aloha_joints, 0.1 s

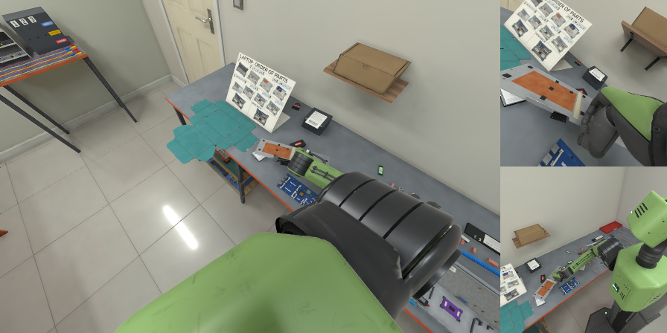R joints -25 45 120 -81 85, 343 -415 99, 5 -3 -100, 51 -86 5, 0, tips 17 39 106, 19 51 108, 6 45 63, -10 43 56. Torso joints 810. Base. Camera 108 -37 750, 44 -27 -86, -53 -85 0
[-0.432, 0.781, 2.097, -1.408, 1.475, 0.00, 0.017, 0.039, 0.106, 0.019, 0.051, 0.108, 0.006, 0.045, 0.063, -0.010, 0.043, 0.056, 0.810, 0.000, 0.000, 0.000]

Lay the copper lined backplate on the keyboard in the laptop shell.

[-0.442, 0.789, 2.102, -1.402, 1.489, 0.00, 0.021, 0.060, 0.092, 0.024, 0.031, 0.090, 0.006, 0.045, 0.063, -0.010, 0.043, 0.056, 0.810, -0.002, 0.000, -0.003]
